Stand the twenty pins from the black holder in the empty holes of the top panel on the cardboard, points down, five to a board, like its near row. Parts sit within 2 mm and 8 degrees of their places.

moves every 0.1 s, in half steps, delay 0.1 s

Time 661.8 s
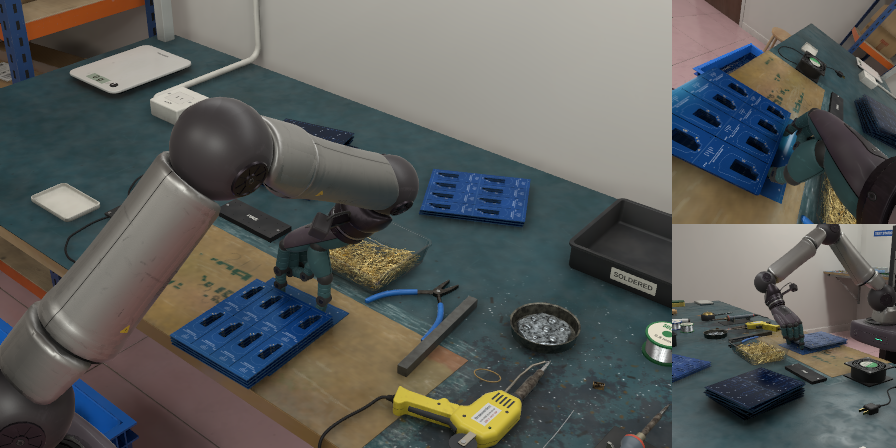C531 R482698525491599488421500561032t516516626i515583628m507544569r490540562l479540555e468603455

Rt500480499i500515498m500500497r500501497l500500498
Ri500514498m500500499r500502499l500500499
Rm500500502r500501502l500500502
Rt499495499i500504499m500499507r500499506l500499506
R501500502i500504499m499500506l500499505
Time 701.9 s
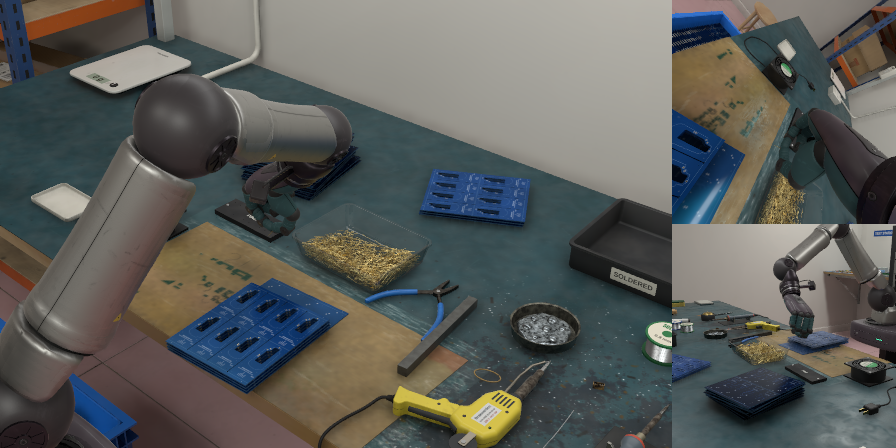C531 R470686556515597517428499569000t517540606i519550607m507544569r490541562l478540556e459596456

R474502561515534483500
R481504557515534483500
R485506551514534482500m499500501
R492508546512534482500
R495510543512534480500
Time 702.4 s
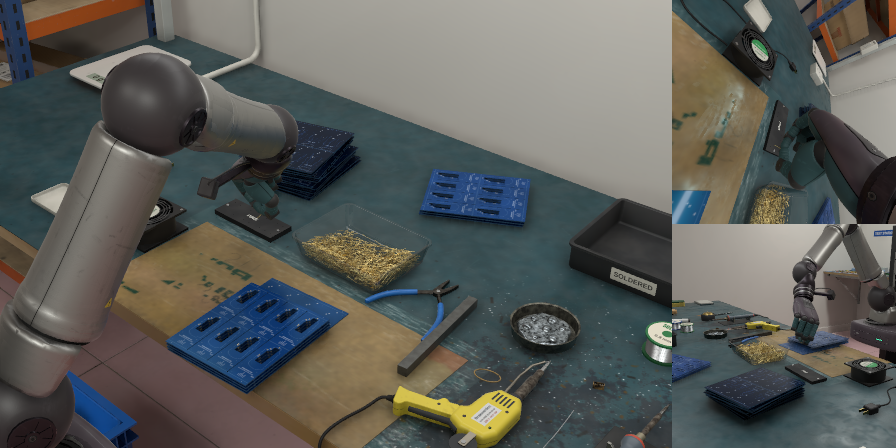C531 R467687567531593520446500584000t517540606i519550607m506544570r490541562l478540556e450593462

R499512537510534481500
R501514532509534479500
R505514524509534479500
R505516518507534478500
R504516511505534479500
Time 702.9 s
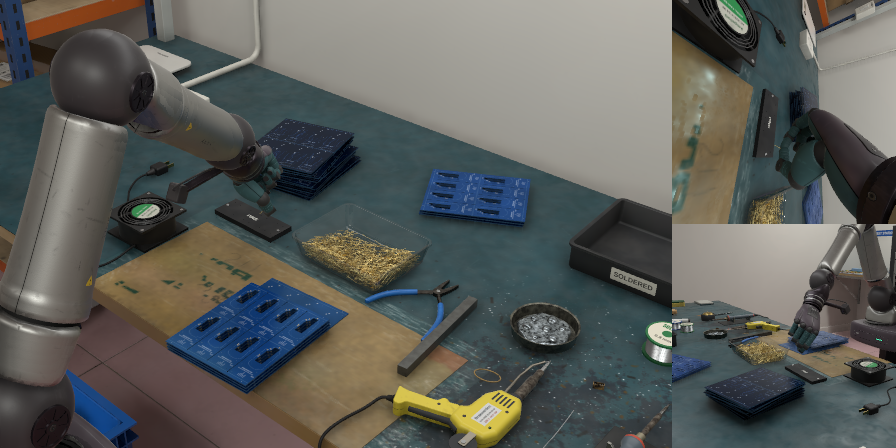C531 R469691574548586516469500595000t517540606i519550607m506544570r490541562l478540556e433591473

R502514510505532479500
R502514506505532479500
R501512502503532480500
R499504498502524482500
R499498498
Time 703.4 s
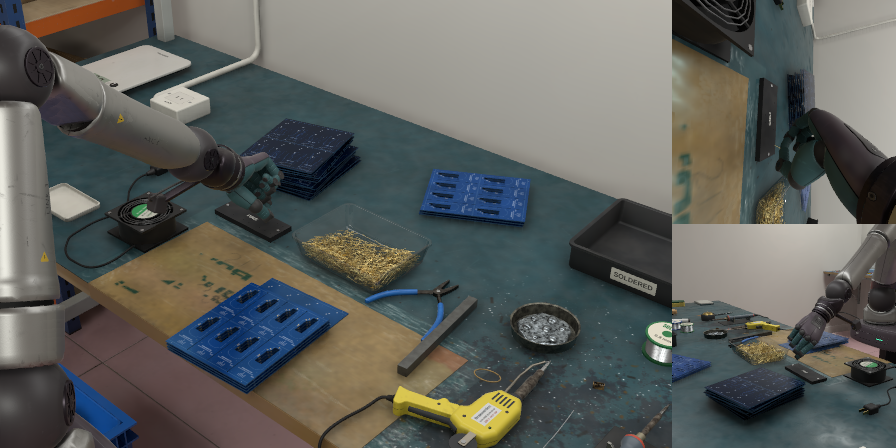C531 R469694575562578505492500600000t517540606i519550607m506544570r490541562l478540556e402598487

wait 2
Rm500500499
Rr500500499l501500499
hold
Rm500500499
Rl500500499
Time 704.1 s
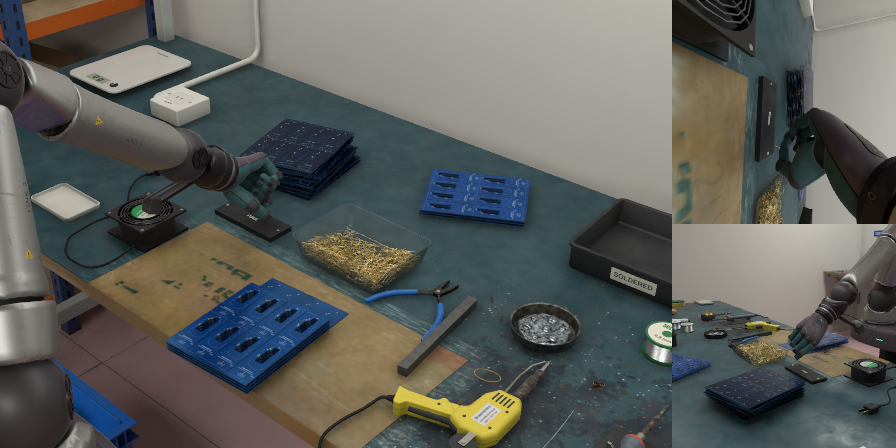C531 R469694575564576504494500600000t517540606i519550607m506544568r490541561l478540555e399599488

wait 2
R501506497r500501499
R501514497
R501520497
R499518498
hold
R499504498
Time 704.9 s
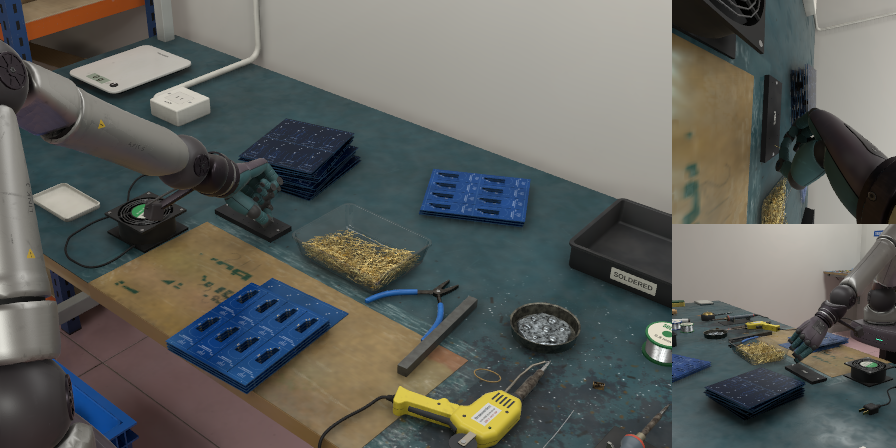C531 R469697575564577504494500600000t517540606i519550607m506544568r490542560l478540554e399600490

hold
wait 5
R499500498
hold
hold
hold
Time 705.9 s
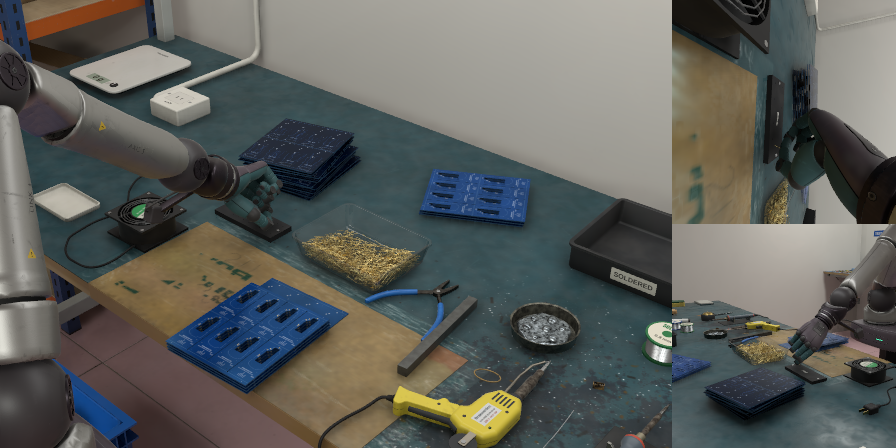C531 R469698575564577504494500600000t517540606i519550607m506544568r490542560l478540554e400601490

hold
hold
R501500497
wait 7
R499500498
hold
hold
hold
hold
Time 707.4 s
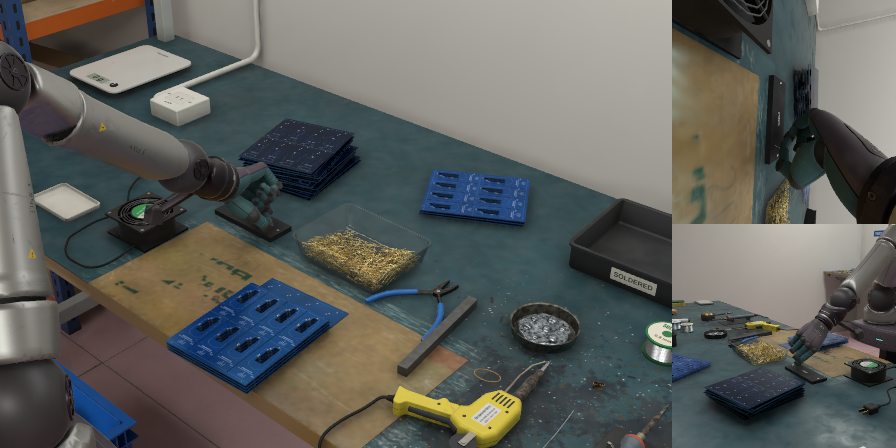C531 R469698575564577504494500600000t517540606i519550607m506544568r490542560l478540554e400601490

hold
hold
R501500497
hold
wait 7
R500500496
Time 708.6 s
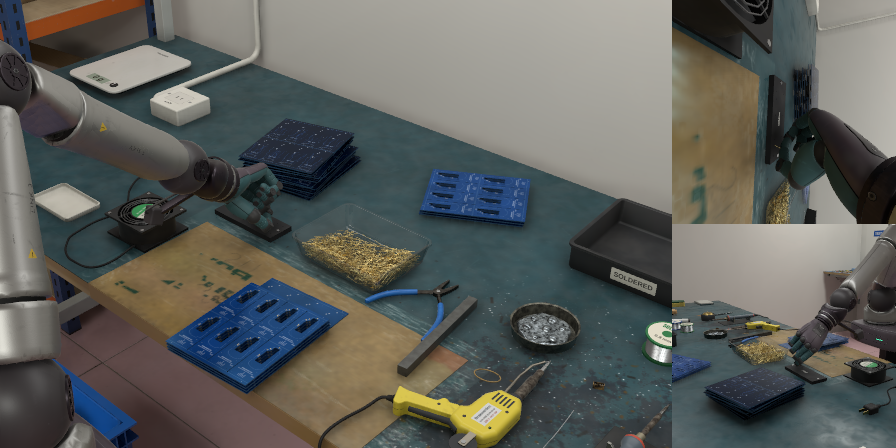C531 R469698575564577504494500600000t517540606i519550607m506544568r490542560l478540554e400601490

hold
hold
hold
R501496497r500500501
R501494497m500500501l501500501
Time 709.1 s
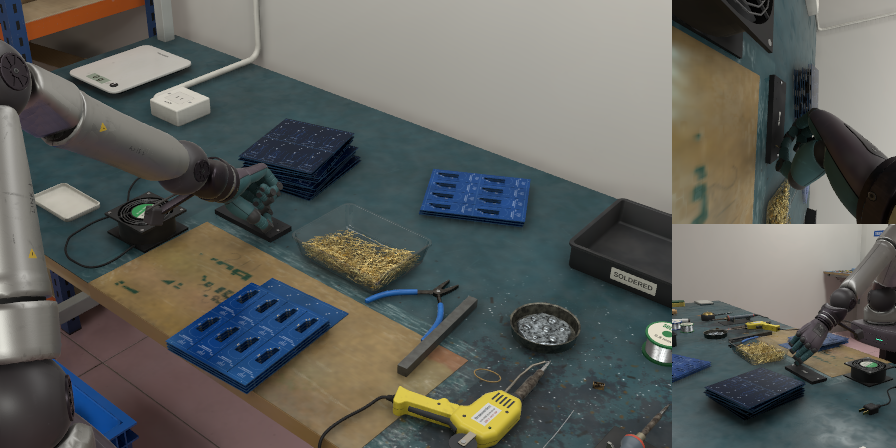C531 R469698575564577504494500600000t517540606i519550607m506544568r490542560l478540554e400601490

R499494498496500491500r500499501
R497496499492500479500
R493498498489498470500
R495498498488498468500i501497498m500500499r500500499
R495496498488498468500l500500499
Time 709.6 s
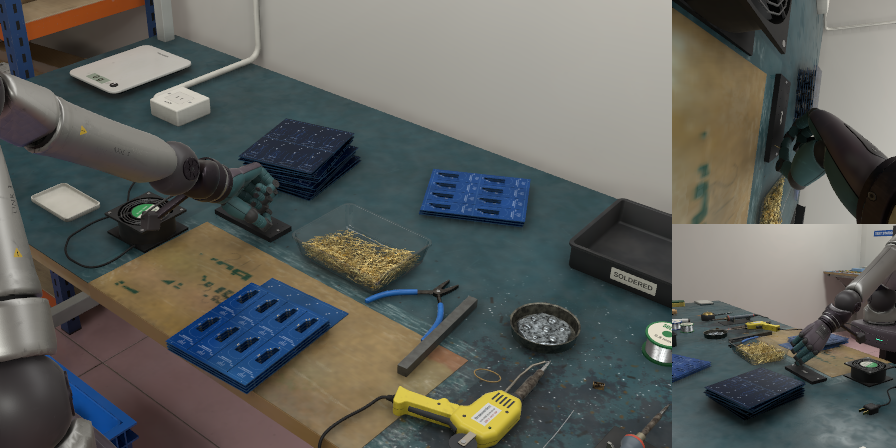C531 R469698574574567500494507600000t517540606i519550607m506544569r490541561l479540555e387608493

R497498499488496468500
R496498500488496468500
R495500498488494468500
R495500498488494468500
R495500498489494470500
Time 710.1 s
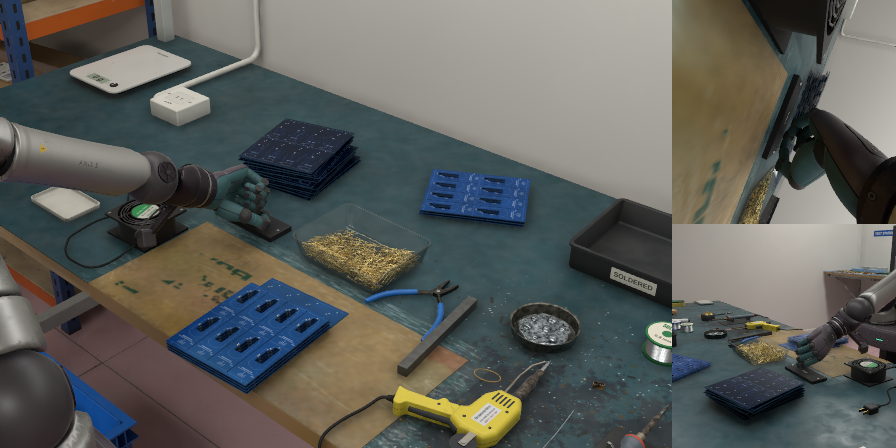C531 R469697574589545497493519598000t518540606i520550607m506544568r490541560l479540555e370622497

R497498497492496479500
hold
R501498497
hold
hold
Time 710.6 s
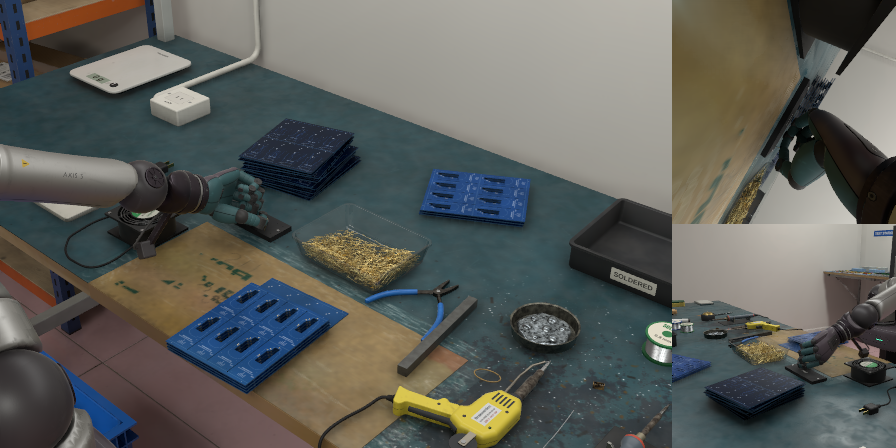C531 R469697574592539498493522597000t518540606i520550607m506544568r490541560l479540555e365629497

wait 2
R499496498
R501496497503500501500
R501494497508500503500
R500496496514502508500
R500498496519502510500
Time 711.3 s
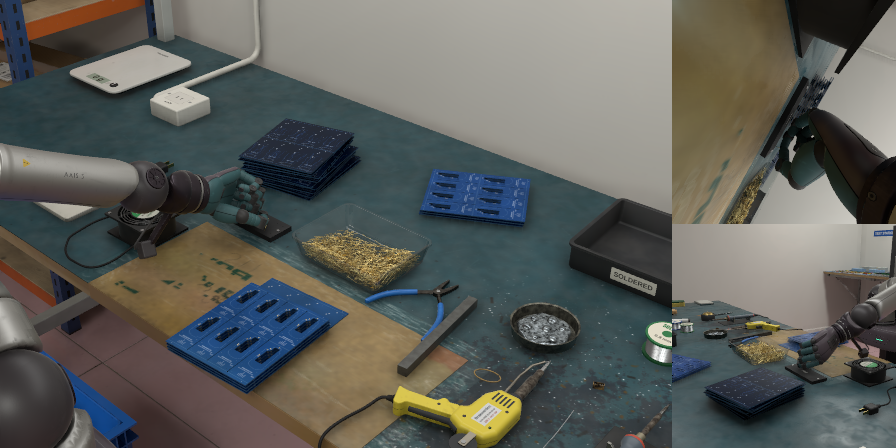C531 R469696574591542499493517598000t518540606i520550607m506544568r490541560l479540555e365628497

R501498497519500510500
R503498497514500508500
R501498497
hold
hold
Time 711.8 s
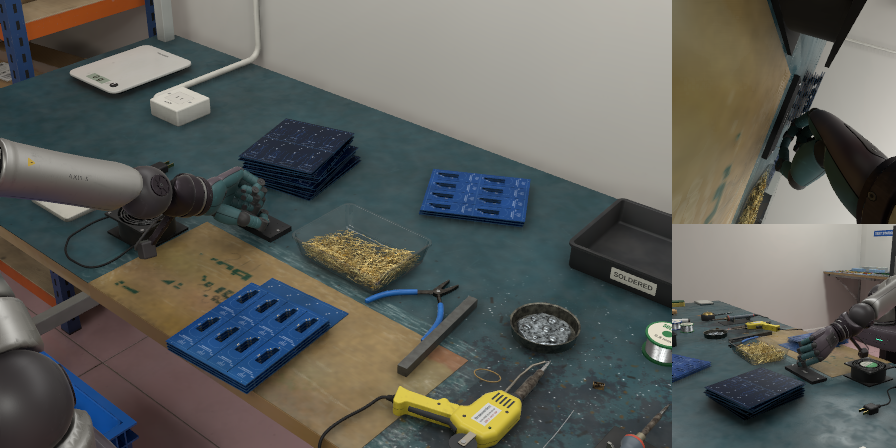C531 R469697574589546502493510599000t518540606i520550607m506544568r490541560l479540555e367625496

hold
hold
hold
R502498499
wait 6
R499500498
hold
R499502498
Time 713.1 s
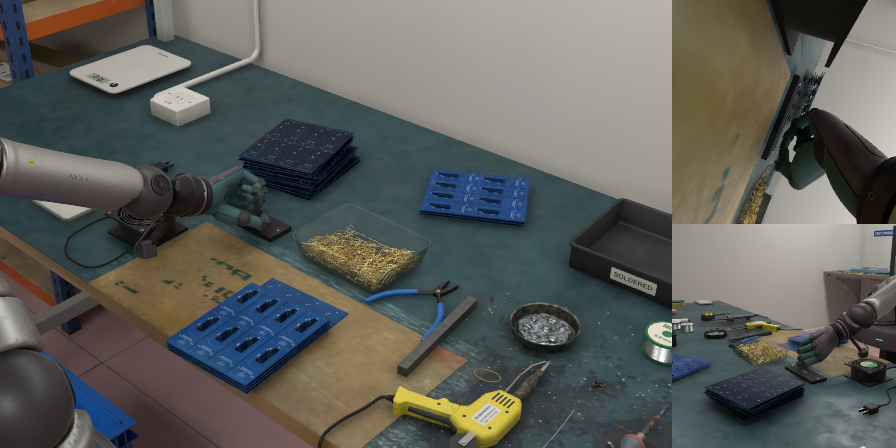C531 R469697575589546502493510599000t518540606i520550607m506544568r490541560l479540555e367625497

hold
hold
R501498497
hold
hold
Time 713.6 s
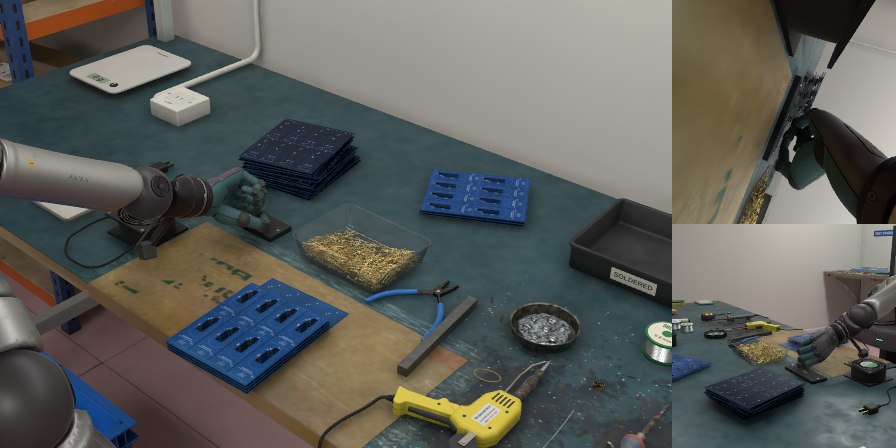C531 R469697575589546502493510599000t518540606i520550607m506544568r490541560l479540555e367625497

hold
hold
R499496498
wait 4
R499498496
hold
hold
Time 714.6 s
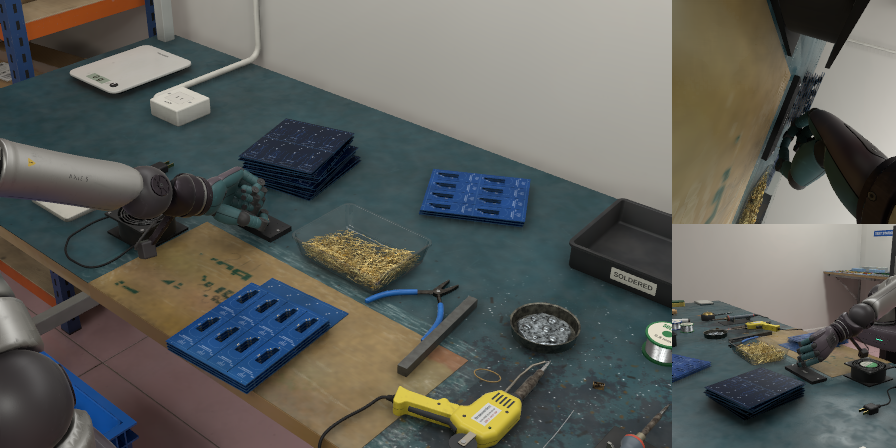C531 R469697575589546502493510599000t518540606i520550607m506544568r490541560l479540555e367625497

hold
hold
R501500497
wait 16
R499500498
hold
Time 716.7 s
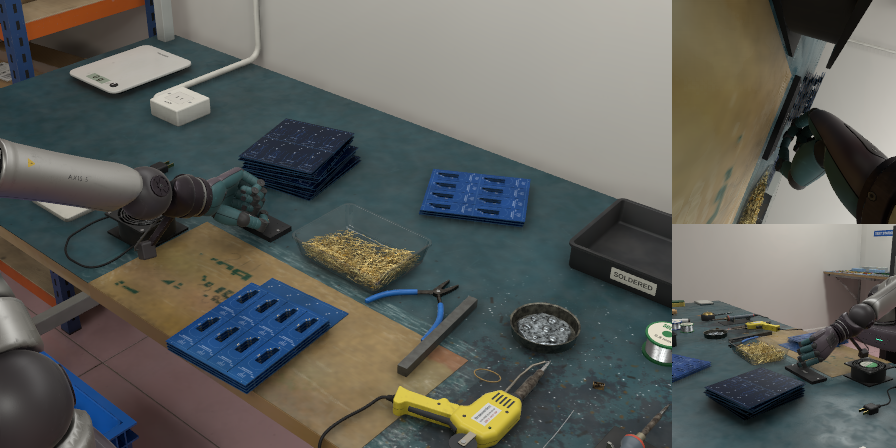C531 R469697574589546502493510599000t518540606i520550607m506544568r490541560l479540555e367625497

hold
hold
hold
Rl500500501
Rm500500501r500500501
hold
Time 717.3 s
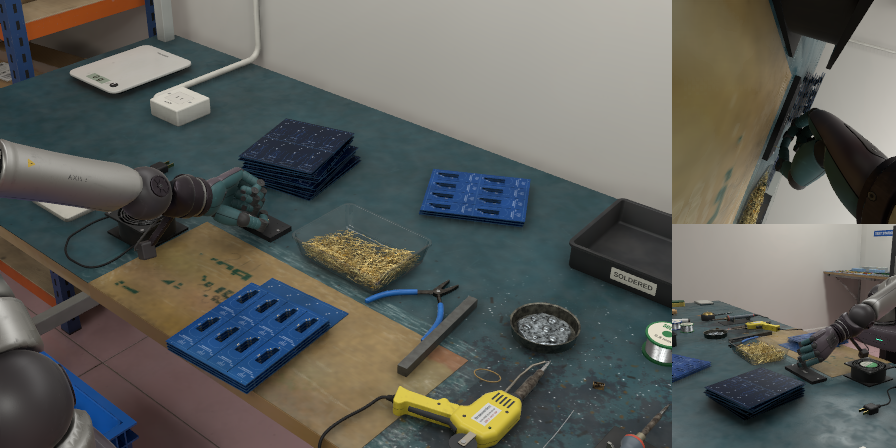C531 R469697575589546502493510599000t518540606i520550607m506544569r490541561l478540555e367625497

hold
R501498497m500500501r500500501
Rl501500501
R502498499
hold
R502498499l500500499
Rm500500499r499500499
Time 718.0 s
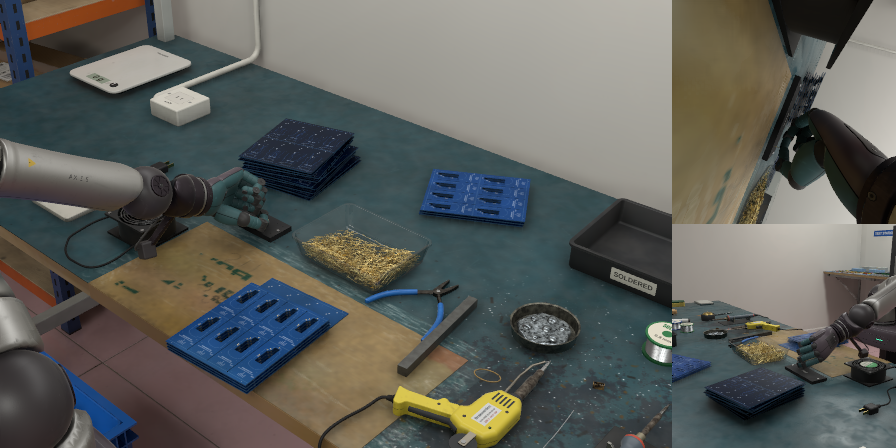C531 R469697575589546502493510599000t518540606i520550607m506544569r490541562l479540556e367625497

hold
Rr500500499
hold
hold
hold
R501500497
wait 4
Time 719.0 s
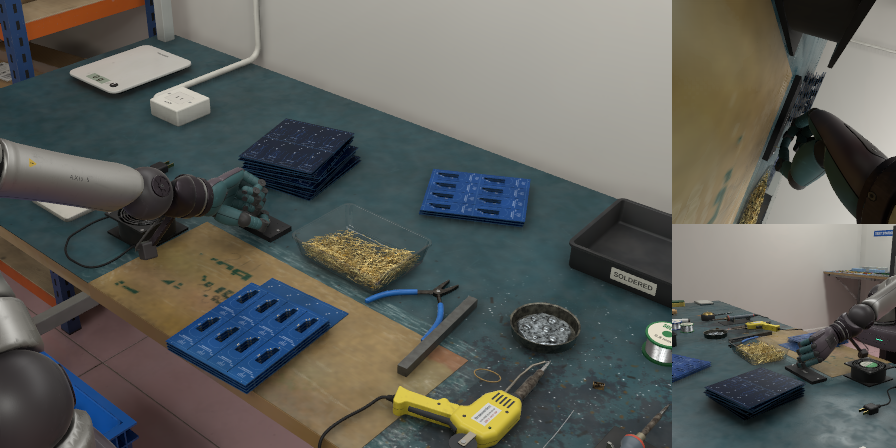C531 R469697575589546502493510599000t518540606i520550607m506544569r490541561l479540555e367625497

hold
hold
hold
hold
hold
R499500498
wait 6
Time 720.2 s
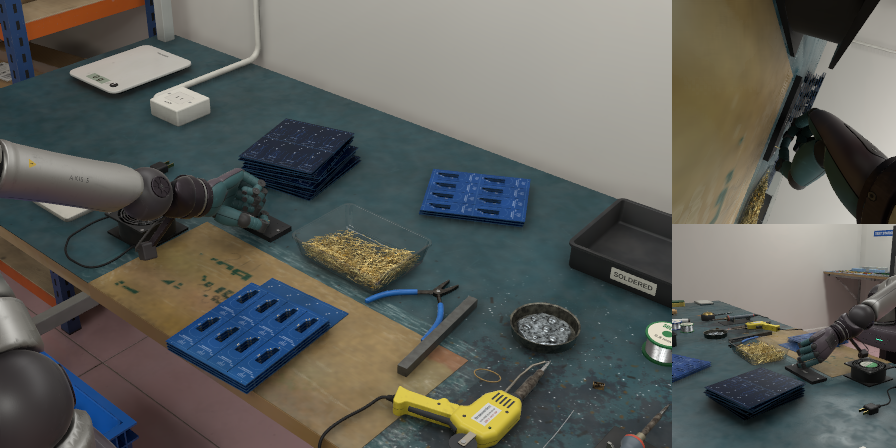C531 R469697575589546502493510599000t518540606i520550607m506544569r490541561l479540555e367625497

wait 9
R501500497
R499500498
hold
hold
Rt501504498m500500499
hold
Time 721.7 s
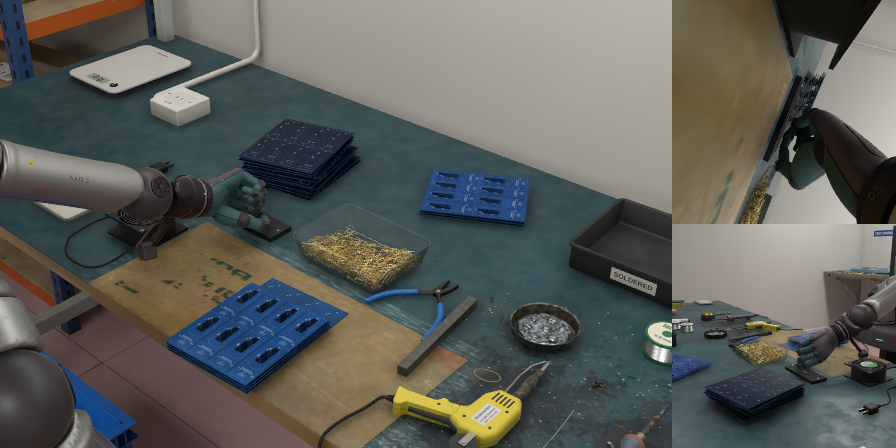C531 R469697575589546502493510599000t518540606i520550607m506544568r490541561l479540555e367625497

Rm500500501
hold
Rr500500501l500500501
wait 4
Rr500500499l501500499
Rm500500499
Rm500500498r500501498l500501498
Rm500500497r500501498
Rr499501498l500501498
Rt501503499m500501499
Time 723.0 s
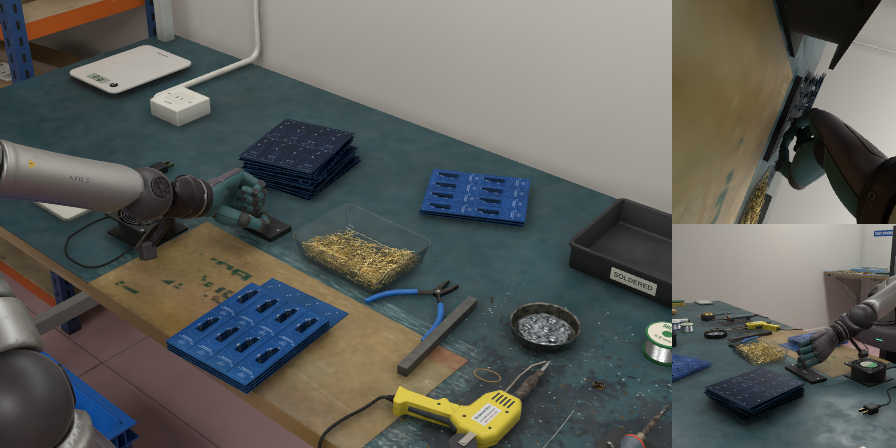C531 R469697575589546502493510599000t518540606i520550607m506544567r490542559l478541554e367625497

Ri500498499
Rm500500501l500499501
R499500496t501502499r500500501
hold
Rm500500501l501500501
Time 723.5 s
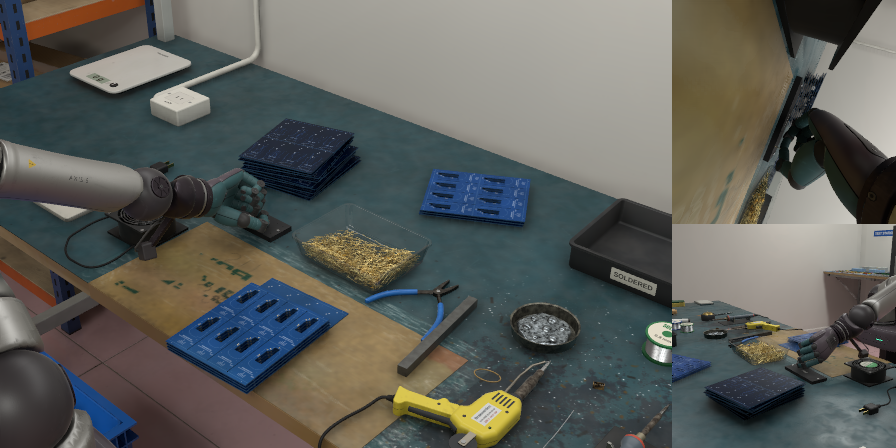C531 R469697575589546502493510599000t518540606i520550608m506544567r490542560l478540554e367625497

Rr500500501
Rm500500501
Rm500500501
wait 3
Rr500499501l500500501
Ri500499499m500500501
Rt501501499
Rm500500501r500500501
Rm500500501
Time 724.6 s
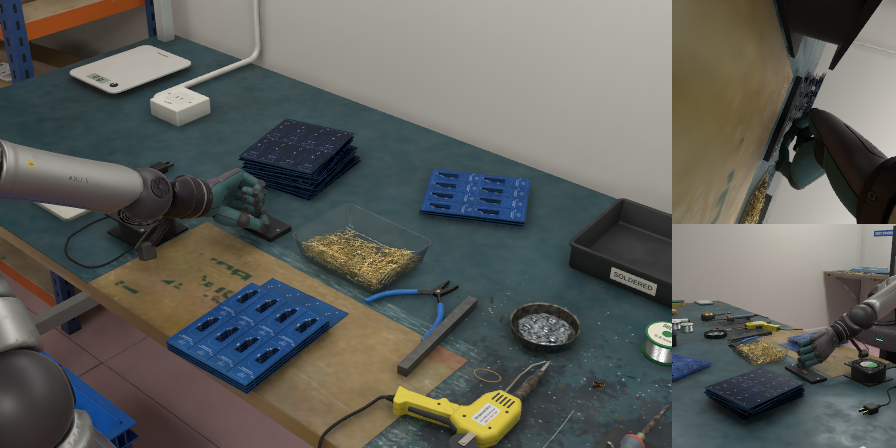C531 R469698575589546502493510599000t518540606i519551607m506544569r490541562l478540556e367625497

Rl501499501
Rm500500501
hold
R499498496
Rr500500501
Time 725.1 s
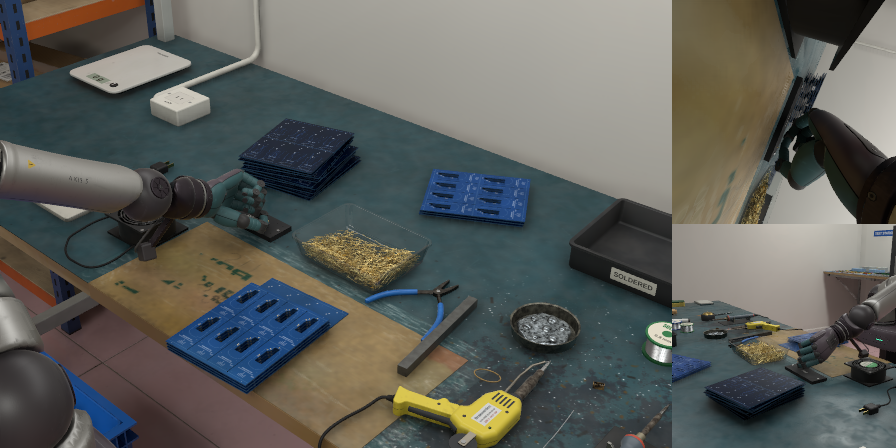C531 R469698575589546502493510599000t518540606i519551607m506544570r490541562l479539557e367626497

Rm500500501
hold
hold
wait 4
R499498496
hold
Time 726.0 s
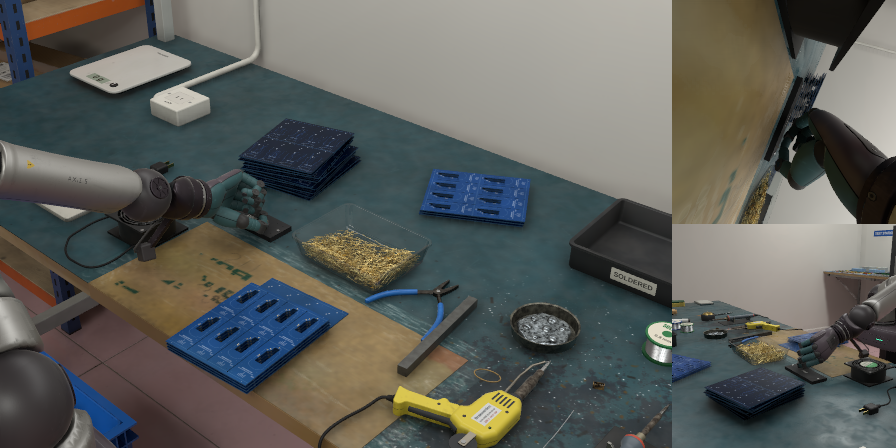C531 R468698574589546502493510599000t518540606i519551608m506543571r490541563l479539557e367626497

hold
hold
hold
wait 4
R497500497
hold
